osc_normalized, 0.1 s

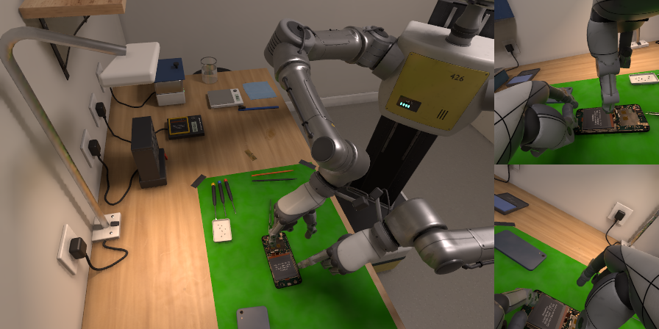R 756 -162 103, 14 11 -98, 70 -71 2, 50, tips 11 5 134, 16 96 135, 7 47 80, -11 44 71. L 735 -80 64, -6 -38 -92, -92 38 -10, 0, tips 27 -86 102, 29 -116 132, 6 -43 71, -11 -41 63. Camera 1126 -78 746, -59 -34 -73, -53 85 3

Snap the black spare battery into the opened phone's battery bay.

[-0.064, -0.013, 0.064, 0.000, 0.000, 0.000, 0.03, 0.000, 0.006, -0.001, 0.000, 0.000, 0.000, 0.000, 0.000, 0.000, 0.000, 0.000, 0.000, -0.090, 0.043, 0.010, 0.000, 0.000, 0.000, 1.00, 0.000, 0.000, 0.000, 0.006, -0.004, -0.001, 0.000, 0.000, 0.000, 0.000, 0.000, 0.000]
